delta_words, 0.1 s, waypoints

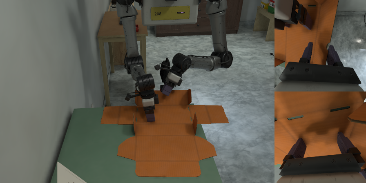R 38 767 1033, 13 99 -1, 3 0 100, 94. L 121 719 1150, -48 83 -28, 4 34 94, 43. Base. Camera 783, -2 53 85, 100 4 0

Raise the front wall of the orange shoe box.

R down 11 away 4 tipright 1 close 1 L left 5 up 5 near 25 tipaway 10 close 24 B500500500
